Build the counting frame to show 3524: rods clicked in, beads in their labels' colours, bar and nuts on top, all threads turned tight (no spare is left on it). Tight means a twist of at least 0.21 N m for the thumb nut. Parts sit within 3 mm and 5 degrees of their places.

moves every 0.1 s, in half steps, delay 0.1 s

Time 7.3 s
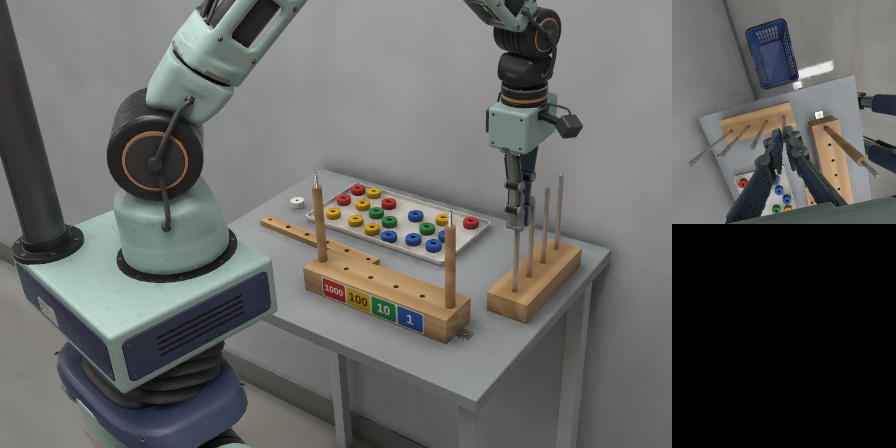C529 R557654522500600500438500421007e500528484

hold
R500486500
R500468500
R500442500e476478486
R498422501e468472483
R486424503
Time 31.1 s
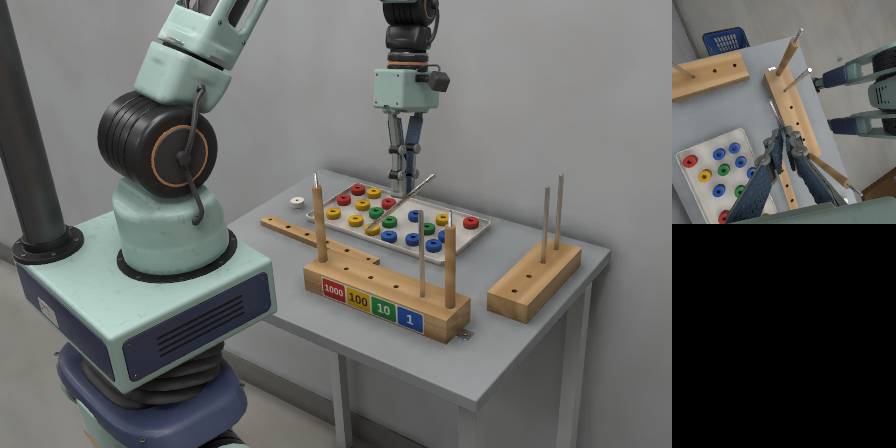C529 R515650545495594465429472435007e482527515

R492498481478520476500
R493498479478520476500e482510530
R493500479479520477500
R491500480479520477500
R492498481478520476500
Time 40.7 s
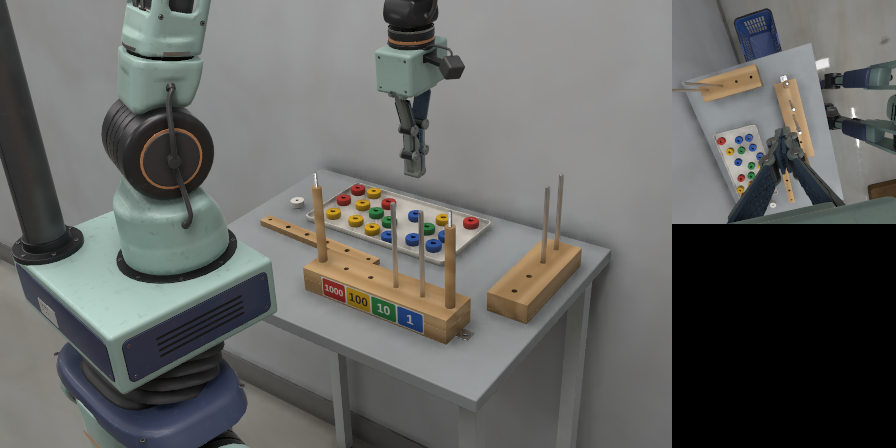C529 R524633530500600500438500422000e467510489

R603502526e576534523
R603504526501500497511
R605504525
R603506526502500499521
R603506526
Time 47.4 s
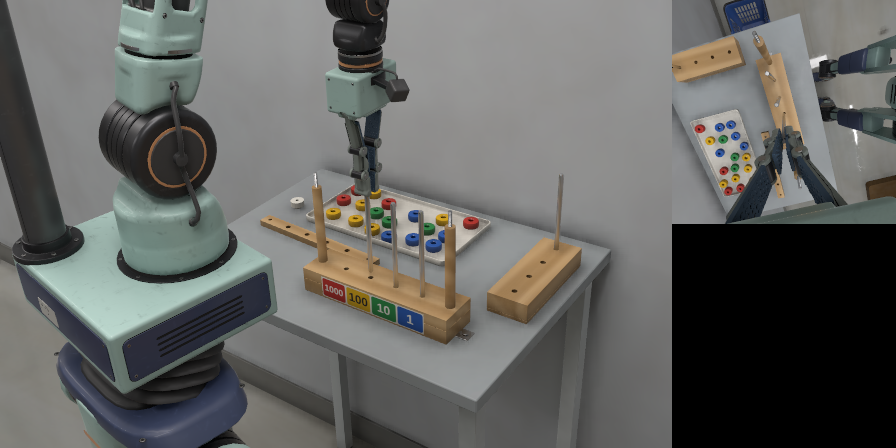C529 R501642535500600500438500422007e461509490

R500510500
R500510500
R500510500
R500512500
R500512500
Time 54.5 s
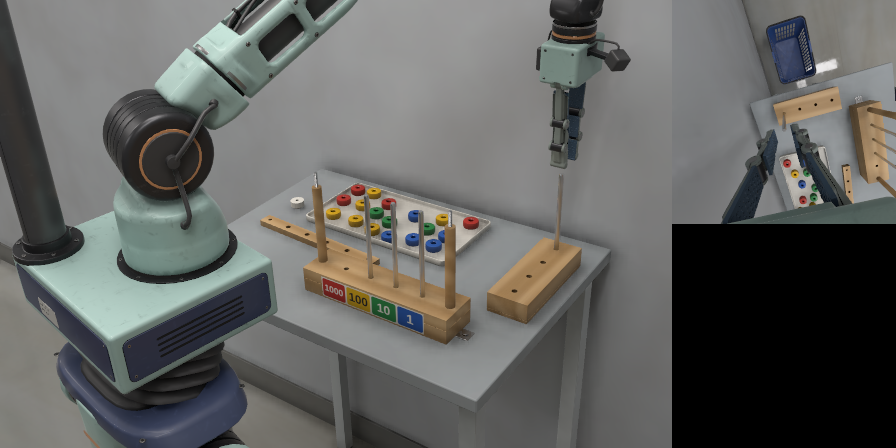C529 R580642552500600500438500422026e508547508

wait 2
R500510500
R498524501
R498542501
R500550500
R500544500
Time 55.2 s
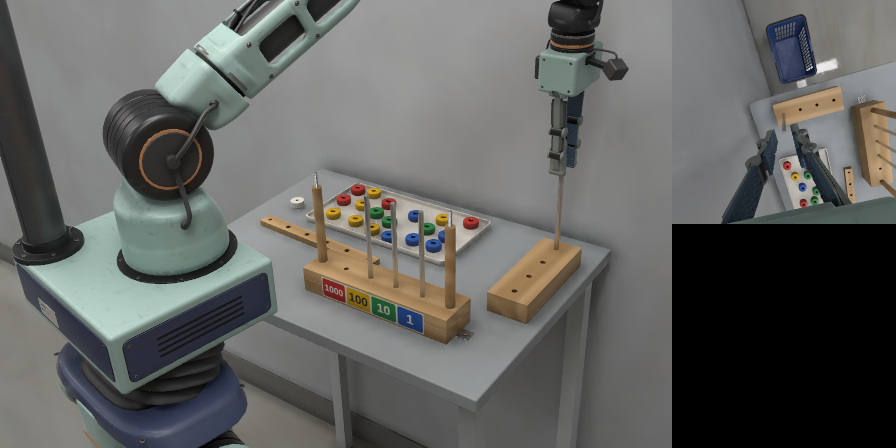C529 R580648552500600500438500422026e509550509

R500530500
R498516501
hold
hold
R500498500500500500474
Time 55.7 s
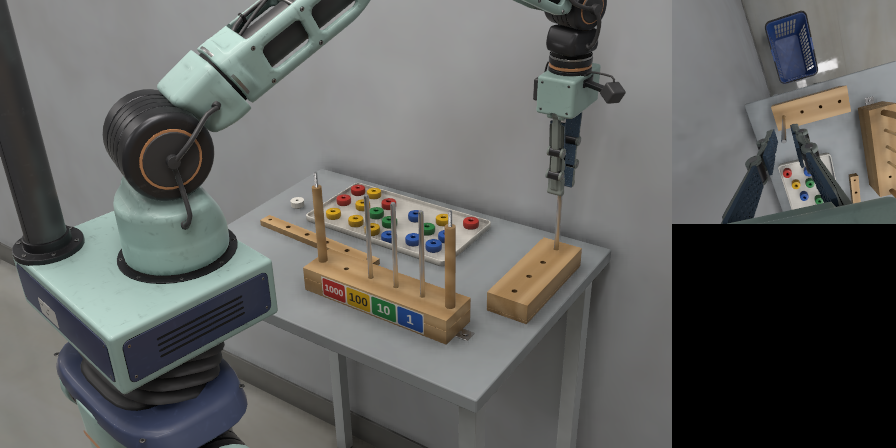C529 R580654552500600500438500422026e510551510

hold
hold
hold
hold
hold
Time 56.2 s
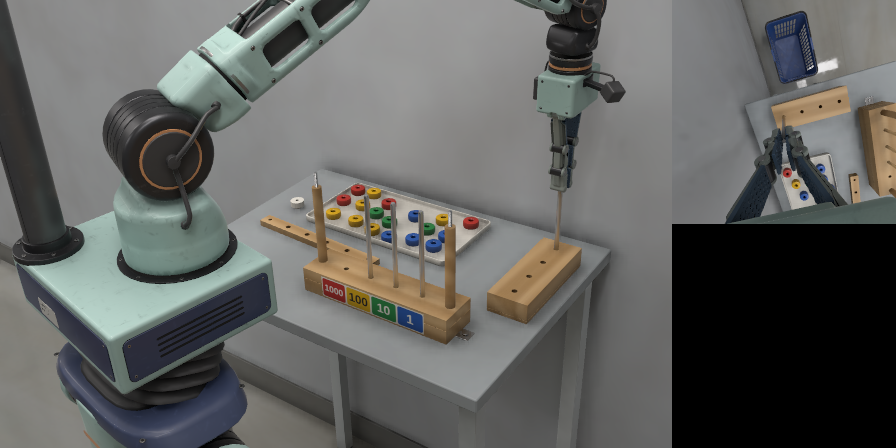C529 R580654552500600500438500422007e510551510

hold
hold
R500488500
R500472500
R500448500
R498430501
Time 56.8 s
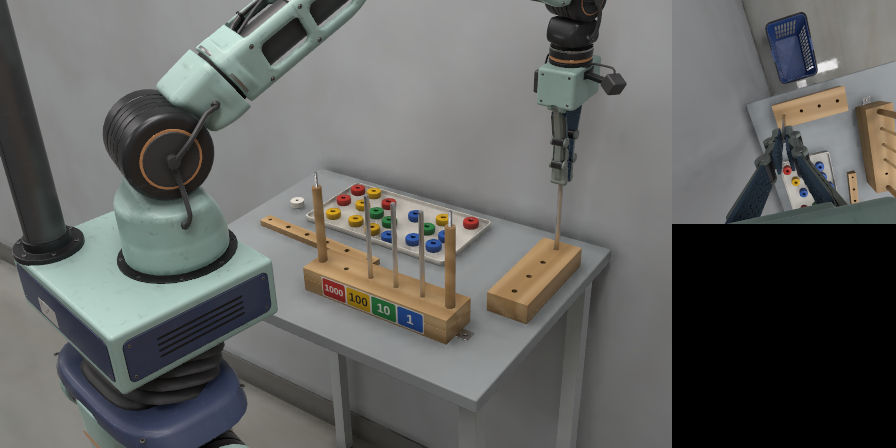C529 R580648552500600500438500422007e508549509

R488424499
R470434496
R442460493
R416484491
R402496491
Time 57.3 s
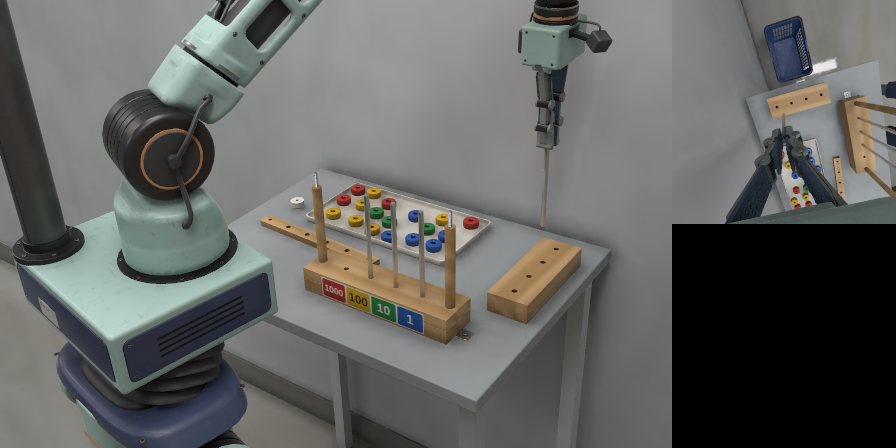C529 R568634551501600500438501422007e498534506

R397498490e442438477
R398498487
R398500487
R397500490
R397500490
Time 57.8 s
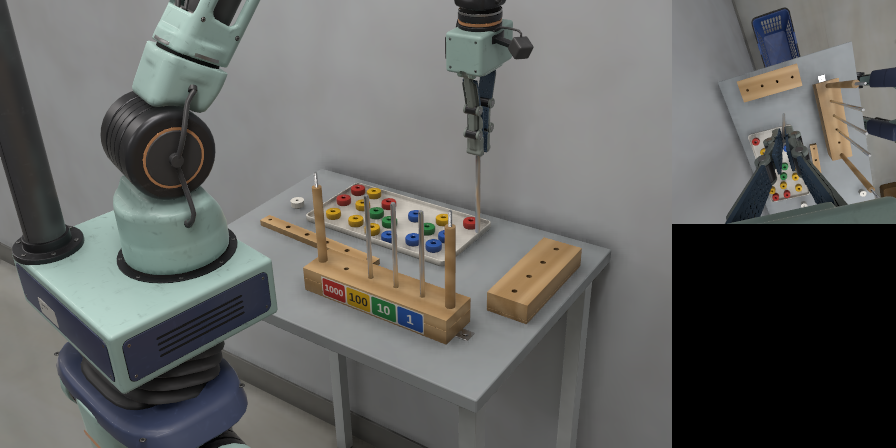C529 R540634548501600500438501422007e481519500

R399498489
R398498487
R399500489
R399500489
R399500489
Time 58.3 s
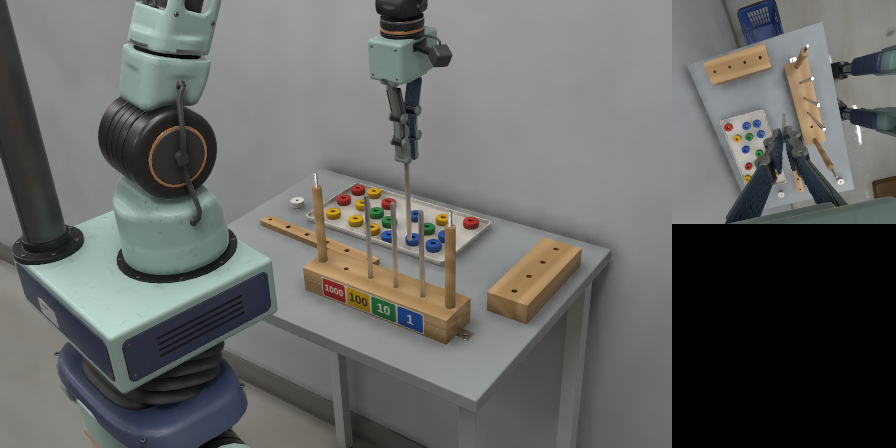C529 R512634545501600501437501422007e464510493

R400500488
R415508489
R434518492
R462526498
R486524499
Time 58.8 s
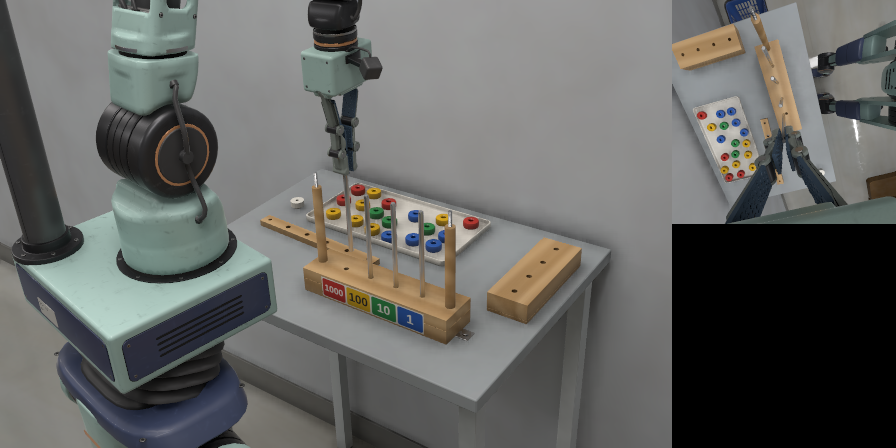C529 R491637543501600500437501422007e455507489

R497516499
hold
hold
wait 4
R500502500
R498506501
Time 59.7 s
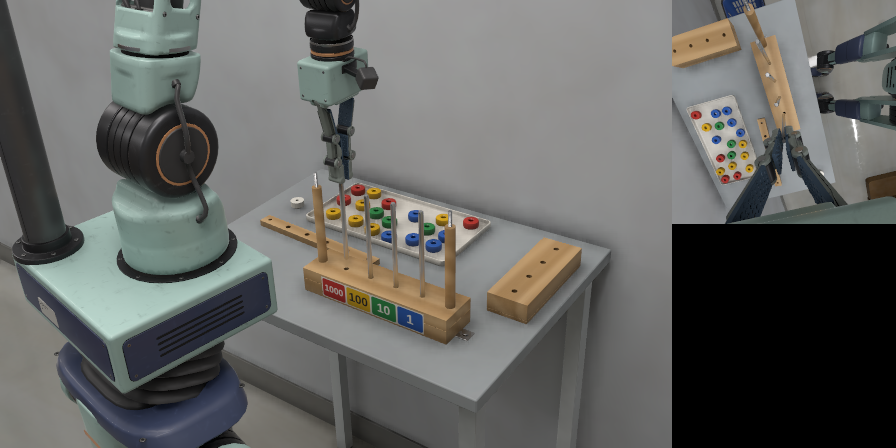C529 R491639543500600500437500422007e456508491

R498510501
R500512500
R500512500
R500510500
R500510500
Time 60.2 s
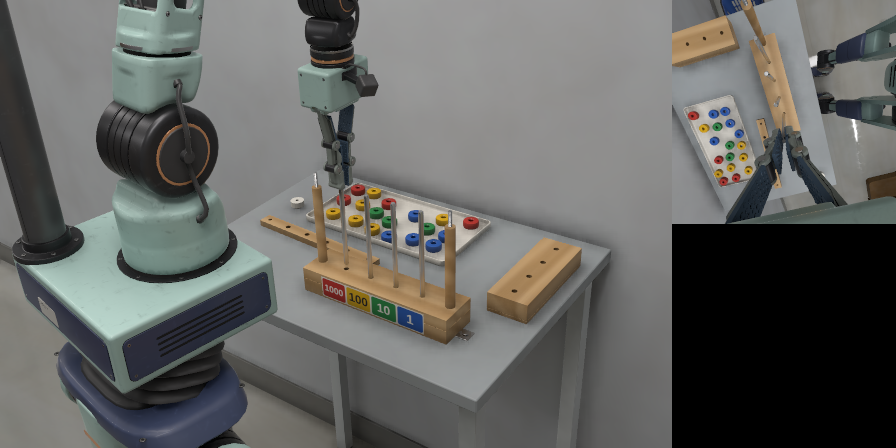C529 R491642543500600500437500422007e458508492

R500512500
R500512500
R500510500
R500510500
R500512500
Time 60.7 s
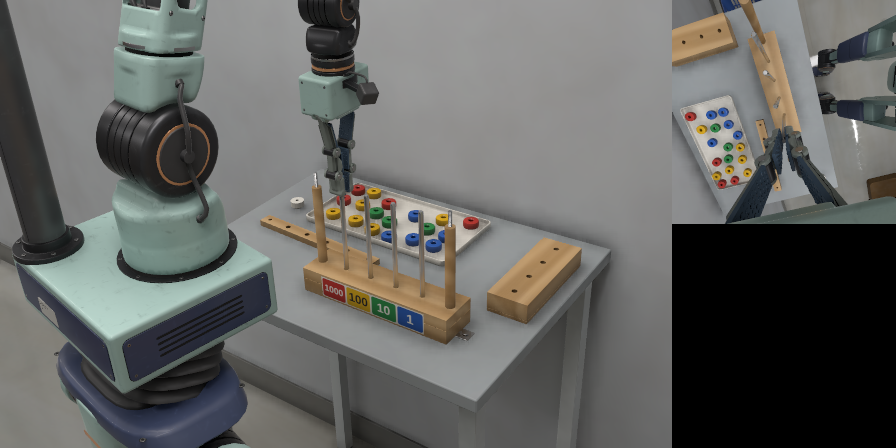C529 R491645543500600500437500422007e459509494

R500512500
R500510500
R500510500
R499512498
R499512498
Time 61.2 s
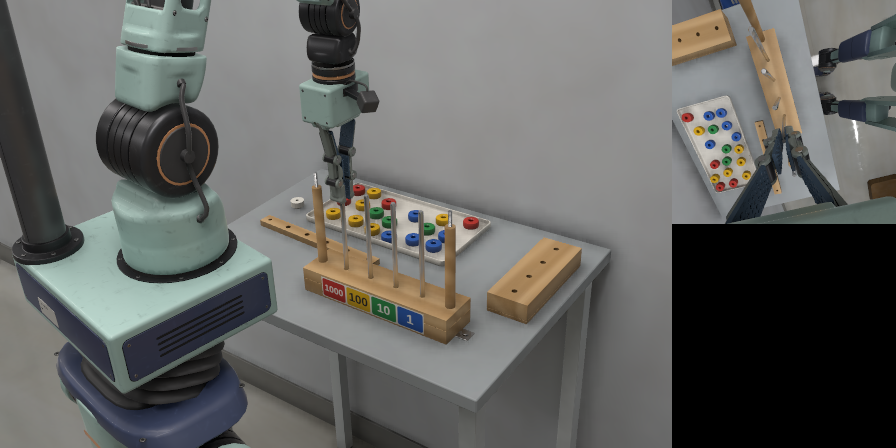C529 R491649543500600500437500422007e461510496

R500512500
R500500500
hold
hold
hold
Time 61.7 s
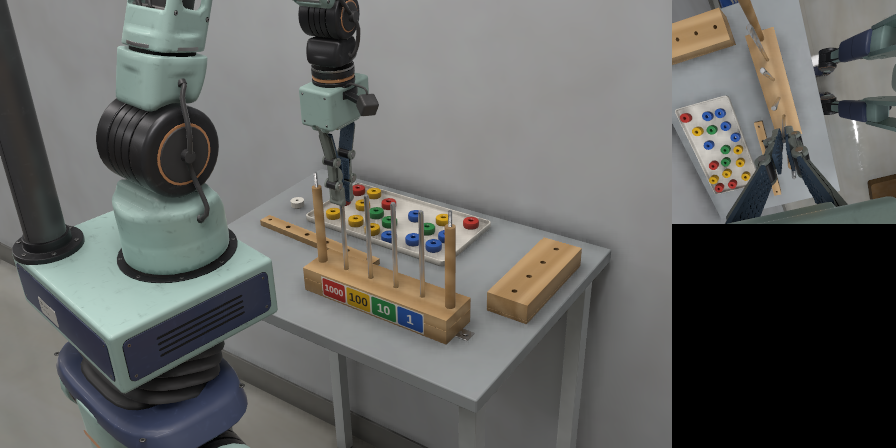C529 R491649543500600500437500422007e461510496

hold
hold
R500500500500500500519
hold
hold
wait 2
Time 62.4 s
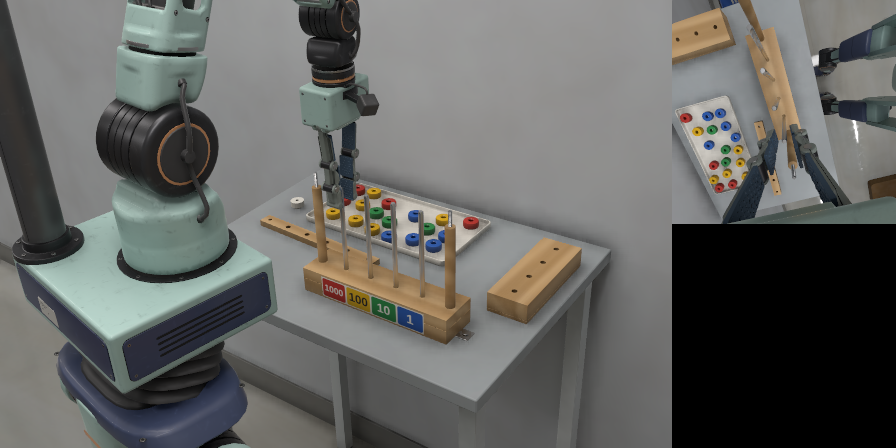C529 R491649543500600500437500422026e461510496

hold
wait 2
R500488500
R500472500
R500448500
R502434504500498500500
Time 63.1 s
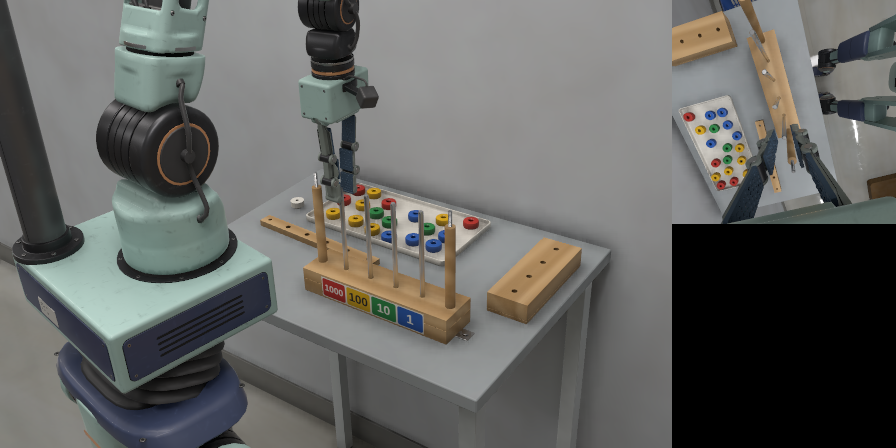C529 R491643543500600500437500422026e458508493

R512440514500494500500
R524458528498488501500
R543486550498478501500
R559508568500470500503
R564528572500464500500
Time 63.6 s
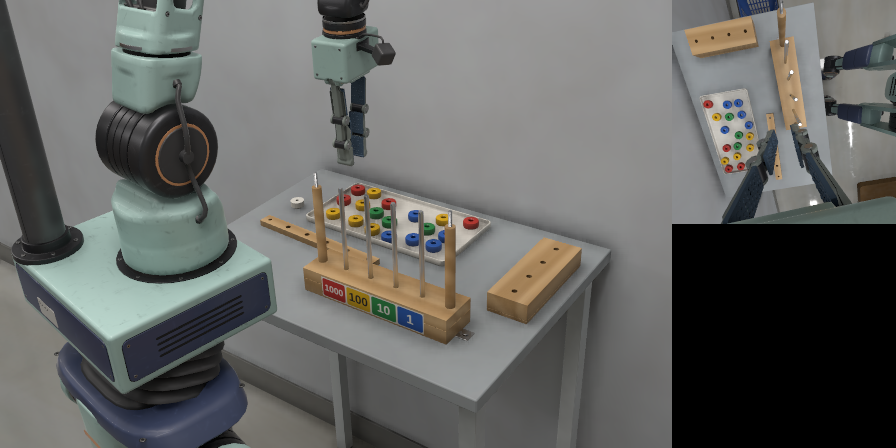C529 R499634553500600500451500413028e461510496

R560542565500464500504
R554560557502464499500
R546576552502464499503
R542586548502464499500
R538592545502464499503
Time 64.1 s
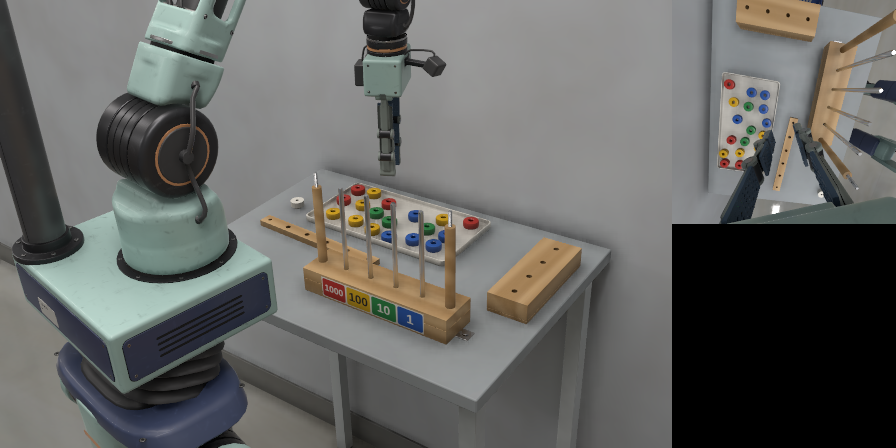C529 R514651568499600499483499401035e479524513

R535594540502464499500
R532592538504466498500
R525590530504476498500e546566534
R518582520504486498500
R507560510502492499500
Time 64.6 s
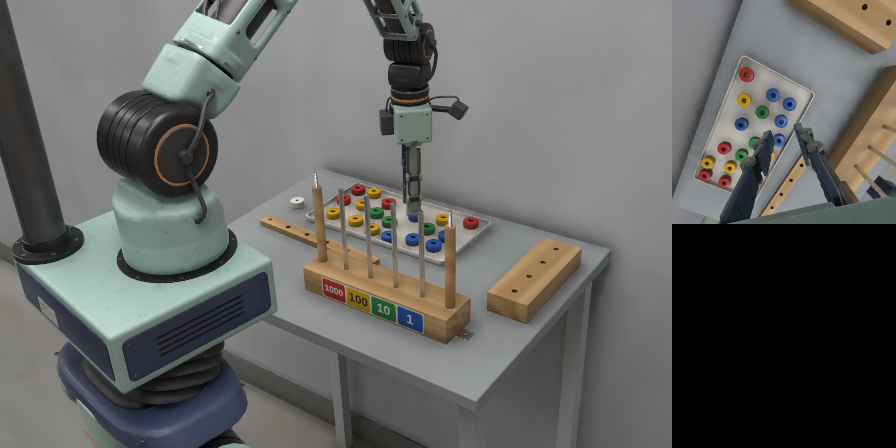C529 R522676577499600499508499400038e493543524

R501538502
R500518500
hold
hold
hold
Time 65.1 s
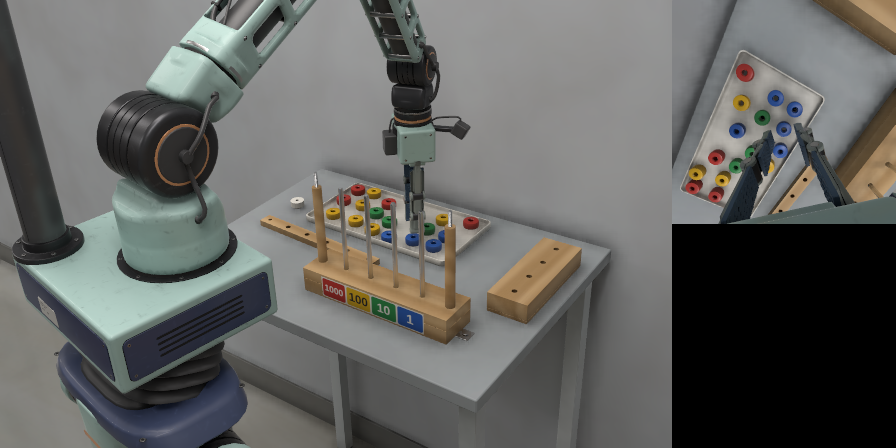C529 R522681577500600500510500400038e494546526

hold
R498506501
R498516501
R498528501
R500532500
R499528498
